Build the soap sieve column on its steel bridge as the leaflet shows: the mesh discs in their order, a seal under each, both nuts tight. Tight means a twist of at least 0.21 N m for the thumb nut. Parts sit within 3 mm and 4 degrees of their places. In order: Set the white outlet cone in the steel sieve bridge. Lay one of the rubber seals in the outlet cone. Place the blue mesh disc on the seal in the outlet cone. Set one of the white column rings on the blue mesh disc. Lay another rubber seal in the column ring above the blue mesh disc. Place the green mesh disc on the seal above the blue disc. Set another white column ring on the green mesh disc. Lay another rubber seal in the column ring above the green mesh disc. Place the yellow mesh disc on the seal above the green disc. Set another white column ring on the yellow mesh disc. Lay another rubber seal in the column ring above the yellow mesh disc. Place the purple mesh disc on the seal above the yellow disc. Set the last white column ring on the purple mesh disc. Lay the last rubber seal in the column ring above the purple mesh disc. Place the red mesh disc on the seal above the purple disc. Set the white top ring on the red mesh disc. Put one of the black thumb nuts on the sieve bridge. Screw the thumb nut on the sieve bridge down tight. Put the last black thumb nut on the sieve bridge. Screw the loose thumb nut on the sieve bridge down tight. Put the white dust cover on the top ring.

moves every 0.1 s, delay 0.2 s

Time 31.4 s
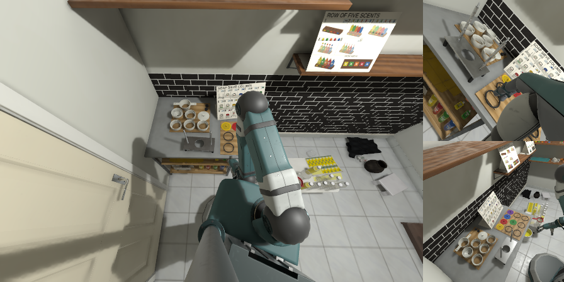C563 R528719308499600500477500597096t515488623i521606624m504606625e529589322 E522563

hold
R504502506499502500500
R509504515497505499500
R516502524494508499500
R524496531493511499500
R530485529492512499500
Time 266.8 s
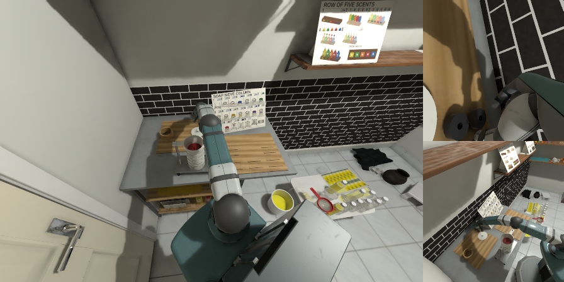C549 R475690473530593523439500579027t515518624i515577625m506543574e495605360 E461549

R500507500500500500500
hold
hold
Rt500505500i500495500
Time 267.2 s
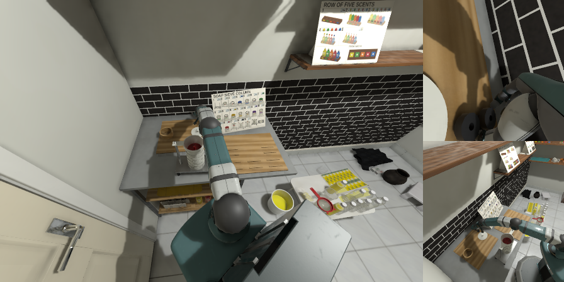C549 R475694473530593523439500579027t515518624i515577625m506543574e495609361 E461549

hold
Rt500505500
Rt500504500i500496500
Rt500504500i500496500
Rt500504500i500496500
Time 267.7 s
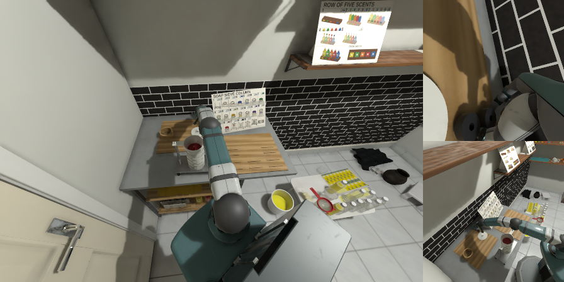C549 R475694473530593523439500579020t515522624i515572625m506543574e495609361 E461549

Rt500504500i500496500
Rt500501500i500499500
Rt500504499i500495499m500500499
Rt501508498i501492498m500500497
hold
Rt501509498i501491498m500500497
Rt500509498m500500497
Rm500500497
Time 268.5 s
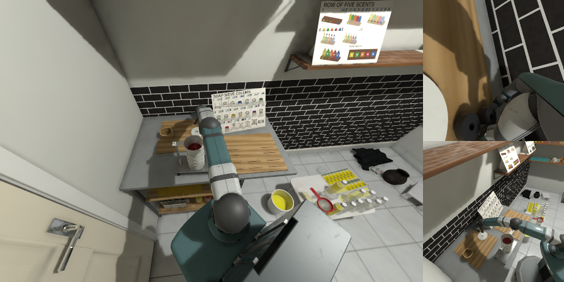C549 R475694473530593523439500579014t515526624i516568625m506543572e495609361 E461549

Ri501491498m500500497
R500498500t501509498i501490498m500500497
R500489499t501510498m500500497
R499478497m500500497
R497469486500499500500m500500497
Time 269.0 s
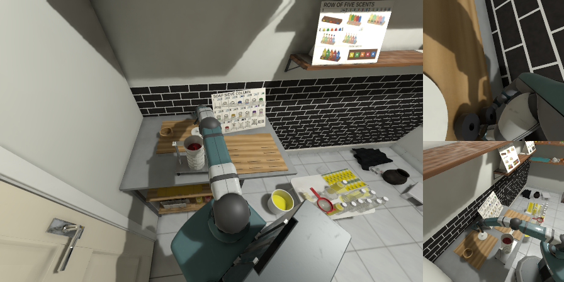C549 R475694473530593523439500579014t515527624i516568625m506544568e495609361 E461549

R494465473500498500500
R492465463500498500500t501511497i501489497m500501498
R491468457500497500500
R490470454499497500500
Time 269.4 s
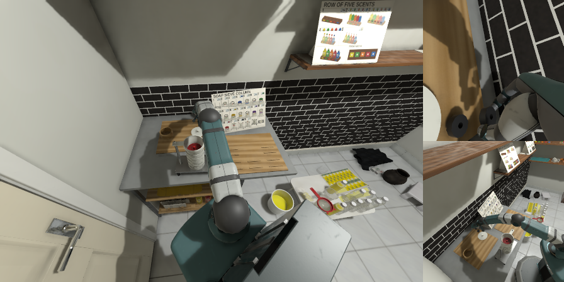C549 R473683467530592524438500578014t515527624i515568625m506544564e494592357 E461549

R489471453499497500500m500501499
R489472453499496500500
R489473453499496500500
R489473453499496500500
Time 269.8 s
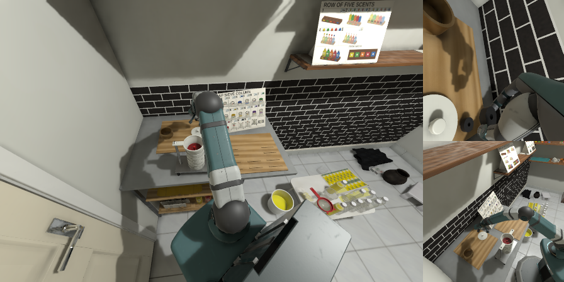C549 R469669448528592526434499575014t515527624i515567625m506545563e494569345 E461549

R489473453498496500500
R489472453498496500500
R489472453499495500500
R489473453499495500500
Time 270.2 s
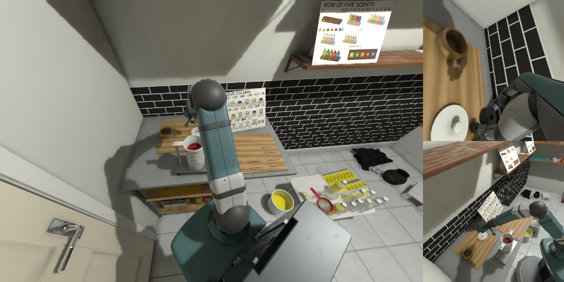C549 R465657428527592528430499571015t515527624i515567625m506545562e494552330 E461549

R488473452499495500500
R488472452499494500500
R489472453499494500500
R489473453499494500500
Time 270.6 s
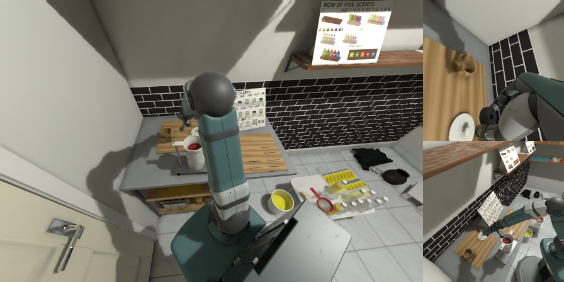C549 R460645408525592529425499566015t515527624i515567625m506545562e497541312 E461549

R488473453499493500500
R488473451499492500500
R488474452499492500500
R488479455499492500500
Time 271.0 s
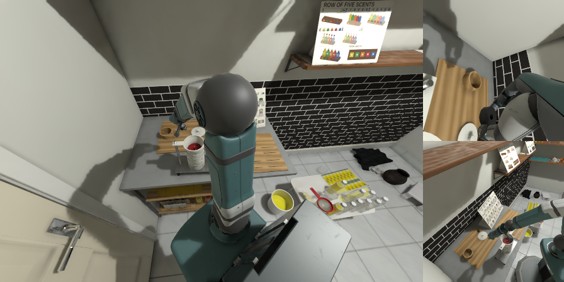C549 R456634388522592532419499558015t515527624i515567625m506545562e503534292 E461549

R489486461499493500500
R492498472499495500500
R494507483499497500500
R496508493
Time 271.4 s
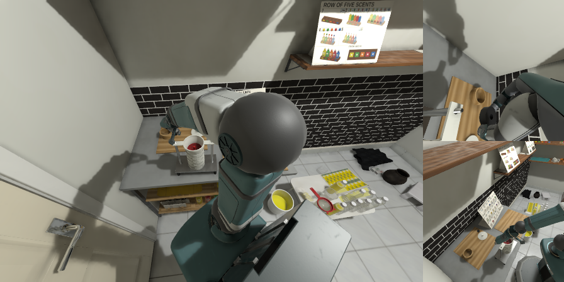C549 R451625369518592534413499549015t515527624i515567625m506545562e512532276 E461549

hold
R499500499
hold
hold
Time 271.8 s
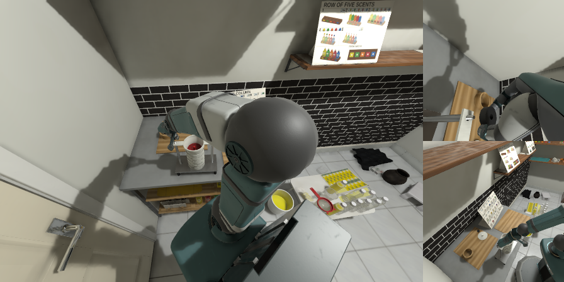C549 R450627365517593534411500546015t515527624i515567625m506545562e513533275 E461549

hold
R500504500
R500509501
R500511501
R500511501
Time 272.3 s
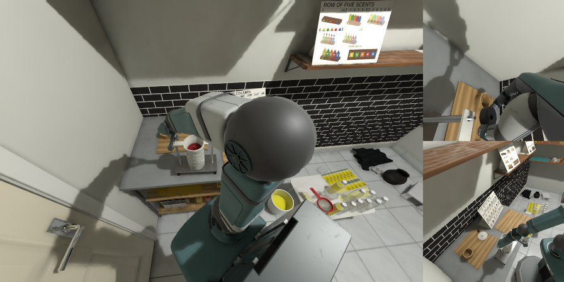C549 R450628365517593534411500546015t515527624i515567625m506545562e513533275 E461549

R500509500t500511497i502489497
R500507500
hold
hold
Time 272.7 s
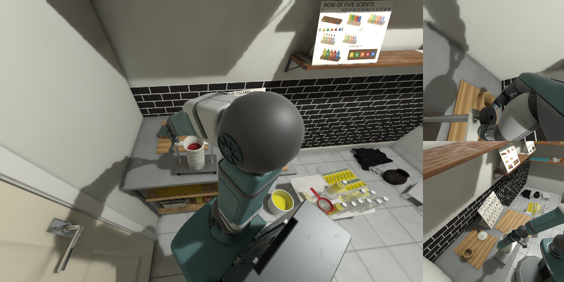C549 R450632365517593534411500546015t515527624i515567625m506545562e511532278 E461549

hold
R500503500
R500505500
R500504500
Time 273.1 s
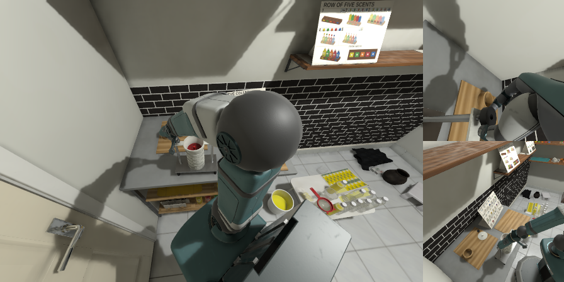C549 R450633365517593534411500546015t514526624i515567625m506545562e510532278 E461549

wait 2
Rt501506499i501494499
Rt500499500i500499500
Rt500498500i500502500
Rt500496500i500504500
hold
Ri500502500
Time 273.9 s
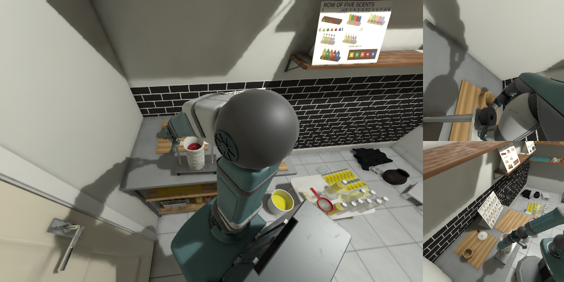C549 R450634365517593534411500546017t514525624i515569625m506545562e510532279 E461549

Rt501498500m500499505
Ri500501500m500499506
R500500500499501500500
R500500500498503502500m500500506
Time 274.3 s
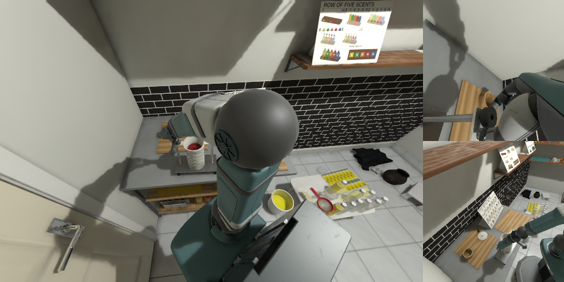C549 R450634365517593534411500546021t515522624i515572625m506545565e510532279 E461549

R500499501496506503500m500500505
R500499501495509505500m500499505
R500499501494511506500
R500499501493512506500m500500502
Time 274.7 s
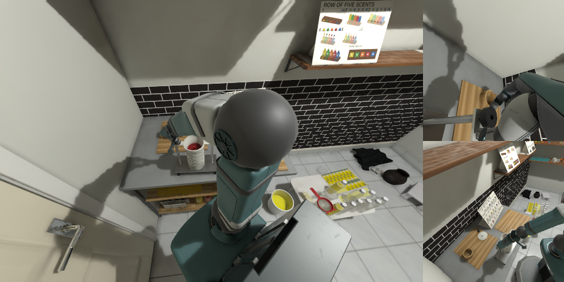C549 R450634365516594529415499552022t515521624i515573625m506544572e510532279 E461549

R500499502493512506500
R501499502493512506500
R501499501493513506500
R501499501493513506500
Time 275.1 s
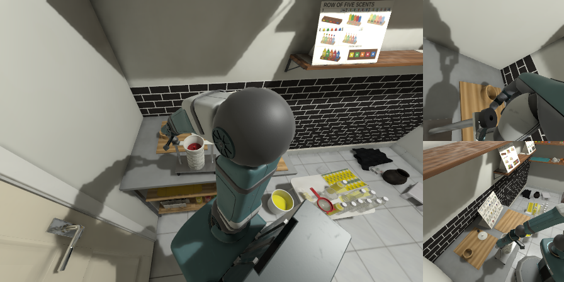C549 R450634365511598516425497566022t515521624i515573625m506544574e509533280 E461549

R501500501493512506500
R501500502494511505500
R501499501496508504500
R501499500497506503500
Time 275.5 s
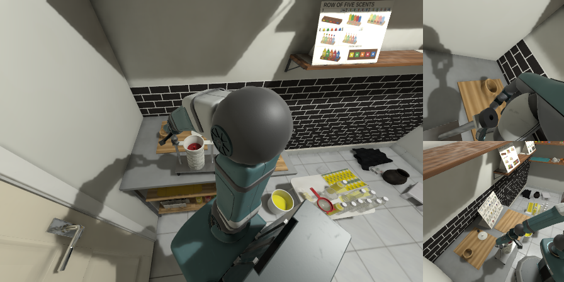C549 R450634365504600504439499579022t515521624i515573625m506544574e509533281 E461549

R501500500498504502500
R500500501
hold
hold
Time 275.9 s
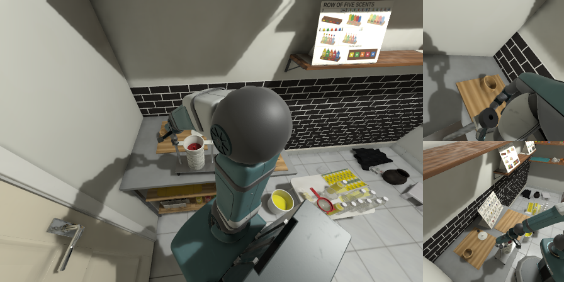C549 R450634365500600500446500584022t515521624i515573625m506544574e509533281 E461549

hold
Rt500504500i500496500
hold
Rt500504500i500496500
Rt500499500i500496500
Ri500496500
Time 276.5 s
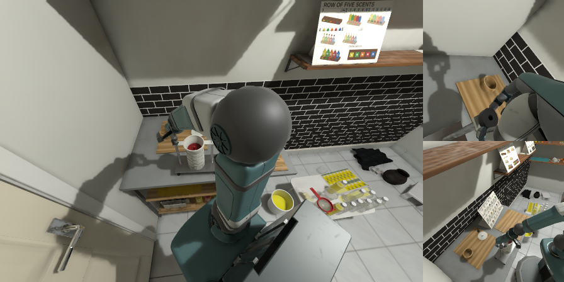C549 R450634365500600500445500584019t515523624i515570625m506544574e509533281 E461549

Rt500501500i500499500
Rt501506499i501495499m500500499
Rt501511498i501491498m500500497
Rt501508498i501493498
Rt500508499i500492498m500500497
Rm500500497
Rm500500497
Rt501509498i501492498m500500497
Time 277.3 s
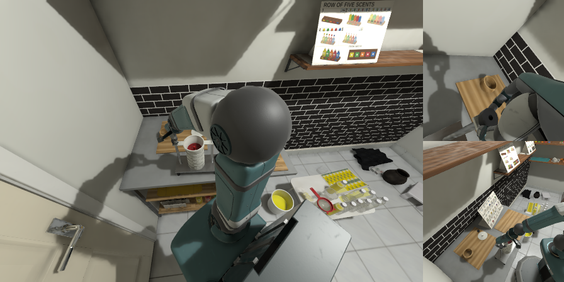C549 R450634365500600500445500584016t515525624i516567625m506544571e509533281 E461549

Rm500500497
Ri501491498m500500497
Rt501509498m500500497
Rm500500497
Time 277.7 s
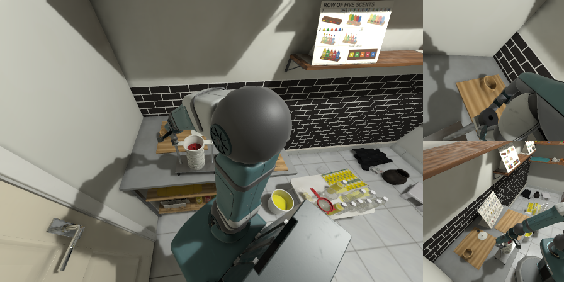C549 R450634365500600500445500584015t515525624i515567625m507544567e509533281 E461549

Rt501510498
Ri502490498m500501498
hold
hold
Ri501490497
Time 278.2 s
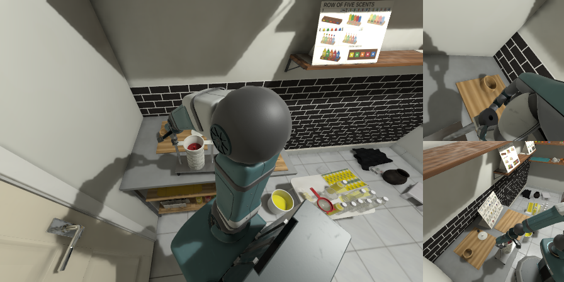C549 R450634365500600500445500584016t515525624i516567625m507545563e509533281 E461549

Rt501511497
Ri501489497
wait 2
Rt501506499i501494499m500500501
Rt500496500i500504500m500500502
Rt498495500i502505500m500500503
Rt492497500i508503500m500500503
Rt486503500i514498500
Rt483508500i516492500m500500502
Rt488510500i511491500
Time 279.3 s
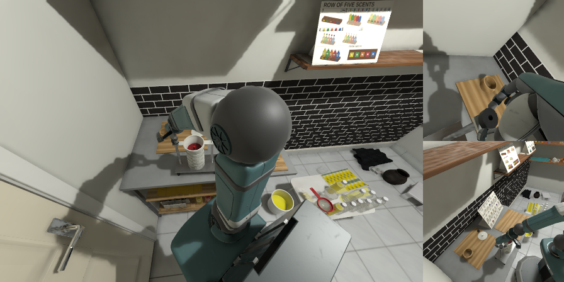C549 R450634365500600500445500584022t511521624i520571625m506545566e509533281 E461549

Rt497510500i502490499m500500502
Rt507512499i495488497
Rt511513499i492487496
Rt511508500i494491498
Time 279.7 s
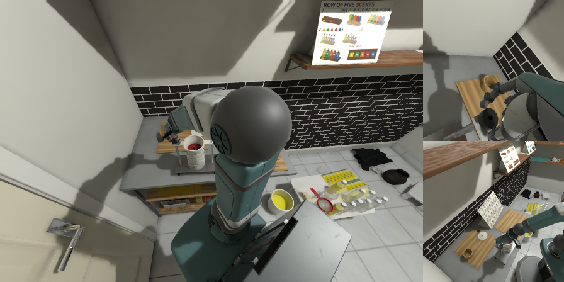C549 R450634365500600500445500584006t497531624i533561625m506545568e509533281 E461549

Ri494492497
Rt512507499i493492497m500500501
Rt513507498i492492496
Rt514508497i492492496
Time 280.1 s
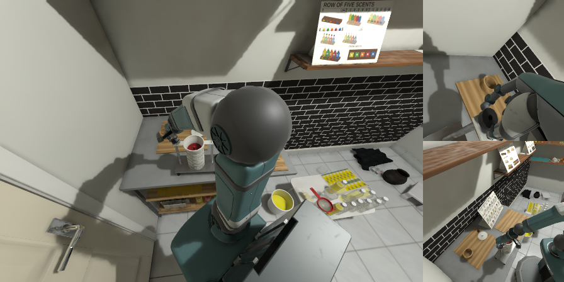C549 R450634365500600500445500584006t500532625i530560625m506545569e509533281 E461549

Rt514509497i491491496
Rt514511496i492490496
Rt513512496i494489496
Rt511514496
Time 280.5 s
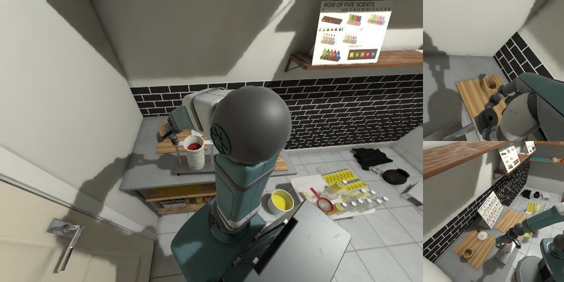C549 R450634365500600500445500584013t507526624i521565625m506545569e509533281 E461549

Rt505499500i497502500
Rt503496500i498505500
hold
Rt495497500i504503500
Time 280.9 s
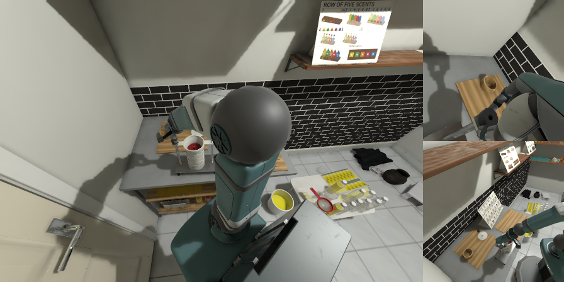C549 R450634365500600500445500584017t515524624i515568625m507545569e509533281 E461549

Rt487501500i512499500
Rt481506500i517494500
Rt483509500i515492500
Rt492510500i507491500
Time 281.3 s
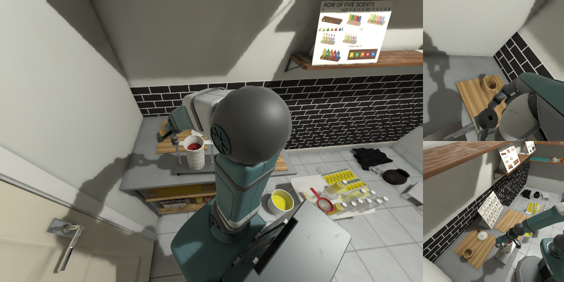C549 R450634365500600500445500584021t508522624i522571625m507545569e509533281 E461549

Rt503512499i498489498
Rt510514499i493486497
Rt512508499
Ri494492497
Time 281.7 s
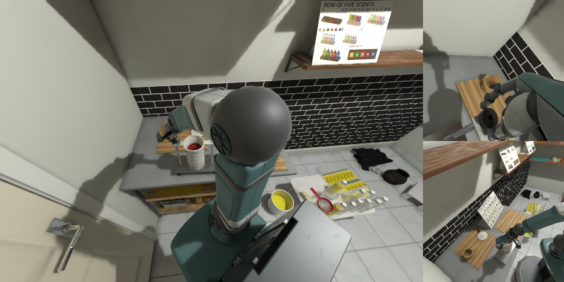C549 R450634365500600500445500584004t498533624i531560625m506545569e509533281 E461549

Rt512506499i494492497
Rt513507498i493493496
Rt513508498i492492496
Rt514509497i492492496
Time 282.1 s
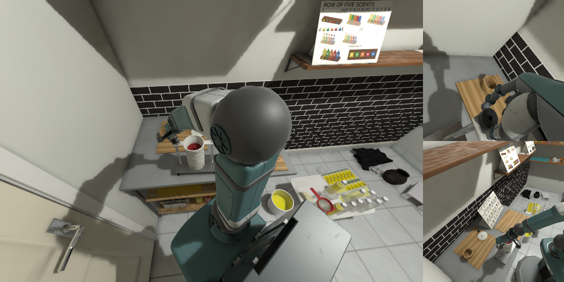C549 R450634365500600500445500584007t501531624i529560625m506545569e509533281 E461549

Rt514510497i492491496
Rt513512497i493490497
Rt512513497
Rt506500500i496501500
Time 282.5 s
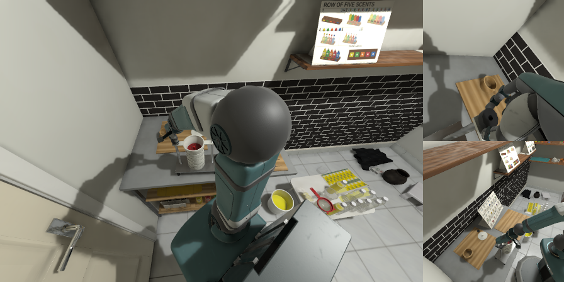C549 R450634365500600500445500584014t509526624i520565625m506545569e509533281 E461549

Rt504497500i498503500
Rt503495500i499505500
Rt499496500i502504500
Rt491499500i509501500
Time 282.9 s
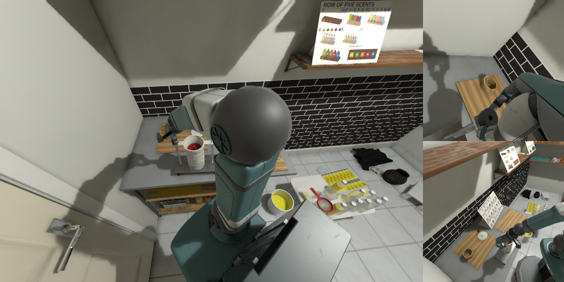C549 R450634365500600500445500584018t516524625i515569625m507545569e509533281 E461549

Rt483504500i515496500
Rt482509499i517492499
Rt488510499i510491499
Rt499511500i502490499
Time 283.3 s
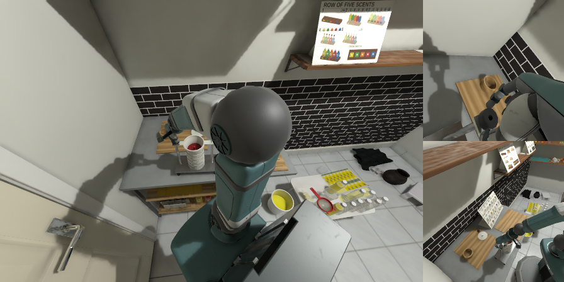C549 R450634365500600500445500584019t505523625i526569626m506545569e509533281 E461549

Rt507513500i494487498
Rt511513499i493487497
Rt511507499i494491497
Rt512507499i494492497
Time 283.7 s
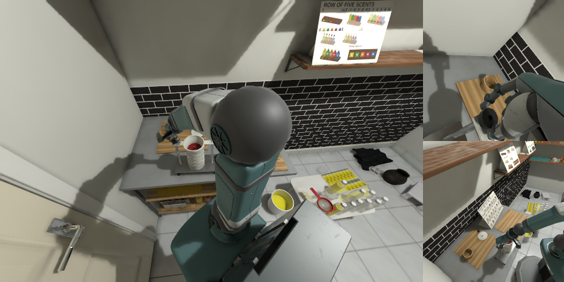C549 R450634365500600500445500584004t499533624i531559625m506545569e509533281 E461549

Rt512506499i493493497
Rt513507498i492493496
Rt514508497i492492496
Rt514510497i492491496
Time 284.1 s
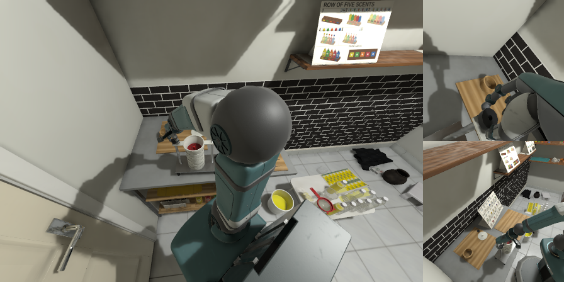C549 R450634365500600500445500584008t502530624i528561625m506545569e509533281 E461549

Rt514511497i493490497
Ri494489497
Rt510514496
Rt504498500i497502500
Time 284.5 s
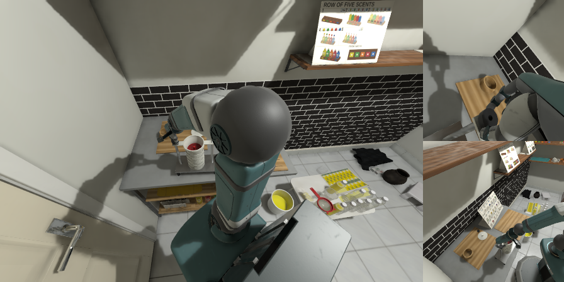C549 R450634365500600500445500584015t511526624i518566625m506545569e509533281 E461549

Rt502495500i499505500
Rt500495500
Rt494497499i506503499
Rt486502500i513498500
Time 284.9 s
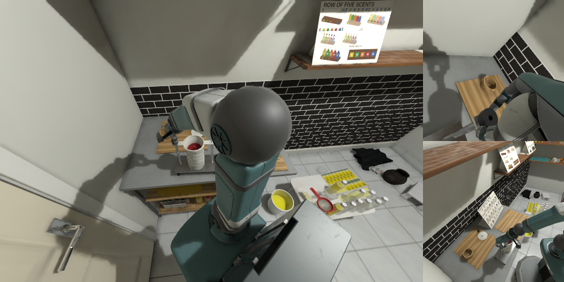C549 R450634365500600500445500584019t516523624i514569625m507545569e509533281 E461549

Rt482507500i518493500
Rt485510500i513491500
Rt495511500i506490499
Rt505512499i497489498
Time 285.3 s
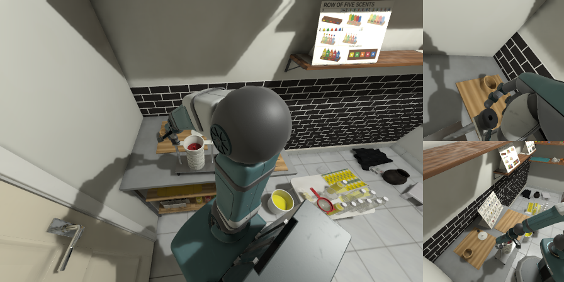C549 R450634365500600500445500584017t501524625i530567626m506545569e509533281 E461549

Rt510513499i493487497
Rt511508499i493491497
R500500500t511507499
Rt512507499i493492497
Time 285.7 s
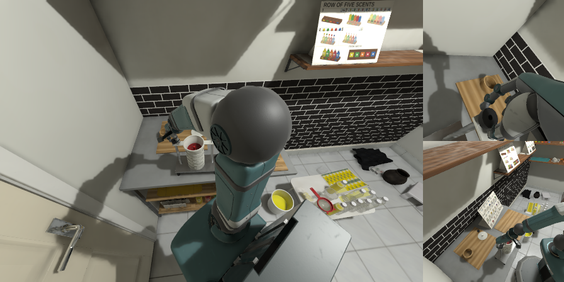C549 R450634365500600500445500584004t499533624i531559625m506545569e509533281 E461549

Rt513507498i493493496
Rt513508498i492492496
Rt514509497i492492496
Rt513511497i492491497
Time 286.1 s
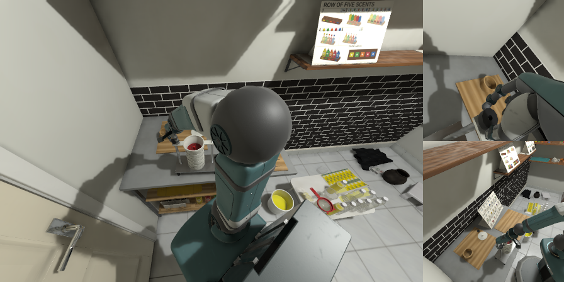C549 R450634365500600500445500584009t503529624i527562625m506545569e509533281 E461549

Rt513512496i494489496
Ri496488496
Rt505499500i497501500
Rt503496500i498504500
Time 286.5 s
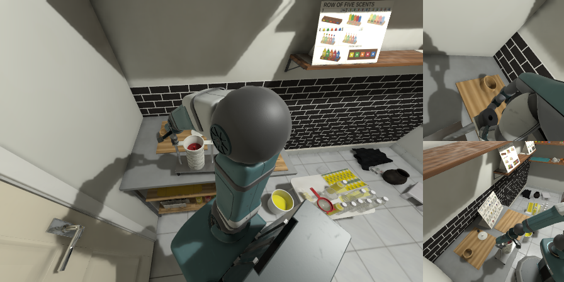C549 R450634365500600500445500584015t513526624i517566625m506545569e509533281 E461549

Rt502495500i499505500
Rt497496500i503504500
Rt488500500i510500500
Rt482505500i516495500
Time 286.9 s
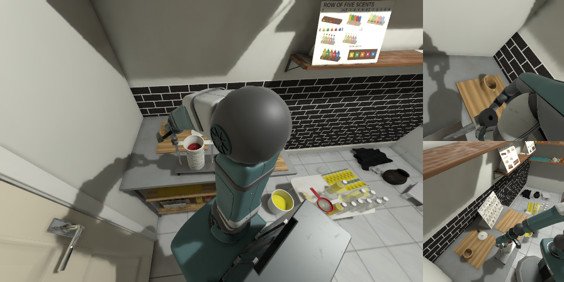C549 R450634365500600500445500584021t517522624i515570625m507545569e509533281 E461549

Rt483509500i516491500
Rt491510500i509491500
Rt501512499i500489498
Rt509514499i494487497
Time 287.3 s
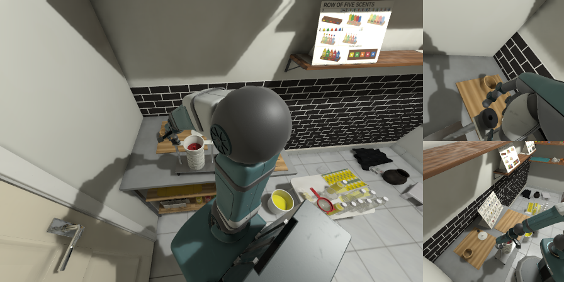C549 R450634365500600500445500584014t498526625i532565625m506545569e509533281 E461549

Rt510513498i492488496
R500500500t511507500i494492498
Rt511506499i493492497
Rt513506499i493492497
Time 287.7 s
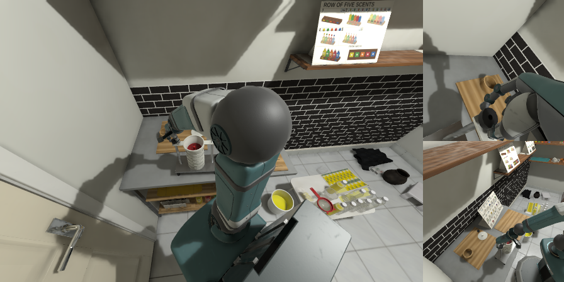C549 R450634365500600500445500584003t499534624i531559625m506545569e509533281 E461549

Rt513507498i492492496
Rt514508497i492492496
Rt514510497i492491496
Rt513511496i493490496
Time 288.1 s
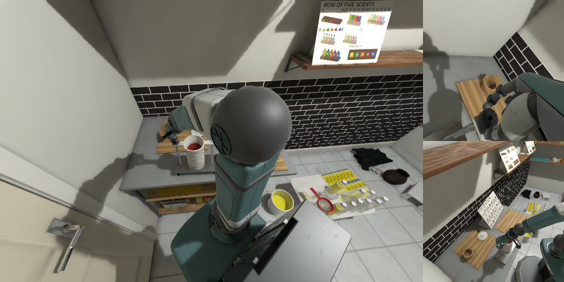C549 R450634365500600500445500584010t504529624i526563625m506545569e509533281 E461549

Rt511513496
Rt509513496
Rt504497500i498503500
Rt502495500i498505500
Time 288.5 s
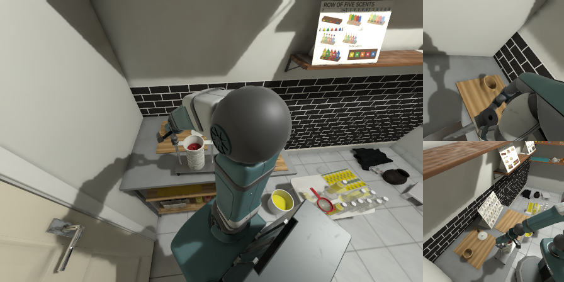C549 R450634365500600500445500584015t514526624i516566625m506545569e509533281 E461549

Rt500495500i500505500
Rt492498500i507502500
Rt484503500i514497500
Rt481508500i517492500
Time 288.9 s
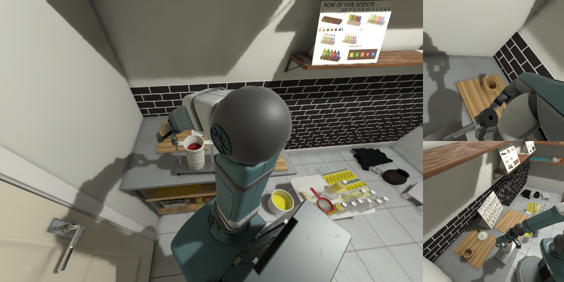C549 R450634365500600500445500584021t516522624i515571625m507545569e509533281 E461549

Rt487509500i512491500
Rt497511500i504490499
Rt507513500i496488498
Rt510513499i492487497
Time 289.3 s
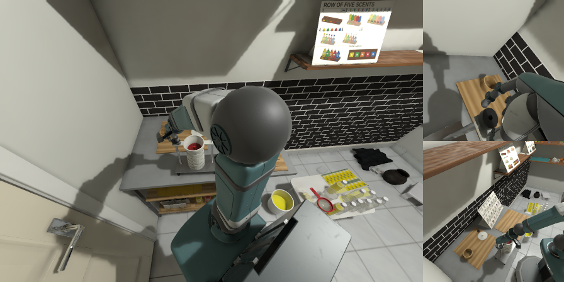C549 R450634365500600500445500584011t497528624i533564625m506545569e509533281 E461549

Rt511507499i493491497
Rt511507499
Rt512506499i493492496
Rt513507498i493492496
